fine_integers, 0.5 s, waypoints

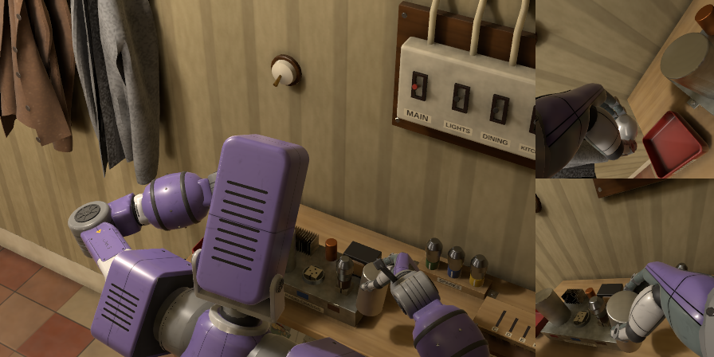R 493 -32 979, 0 71 -71, 100 0 0, 50, tips 14 14 124, 21 77 125, 4 79 125, -13 75 122. L 495 358 963, -3 45 -89, -100 -8 0, 31, tips 16 -25 124, 21 -71 125, 3 -71 124, -12 -66 122. Base. Camera -652 -684 2335, 60 48 -64, 60 -80 -4
49291,-3214,97948,-17589,-17569,-7297,4967,1426,1368,12416,2109,7724,12529,393,7947,12528,-1295,7511,12170,49493,35774,96269,-20380,18874,4901,3144,1556,-2462,12370,2115,-7147,12525,344,-7065,12435,-1245,-6609,12173,0,0,0

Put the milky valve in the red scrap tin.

49277,-3189,98031,-17587,-17571,-7301,3502,1625,4883,11544,1993,5647,12027,473,6722,12228,-1238,7143,12122,49336,36770,89988,-19914,18178,5675,1729,1657,-5462,11370,1985,-5095,11929,444,-6166,12235,-1247,-6604,12176,10,-12,0
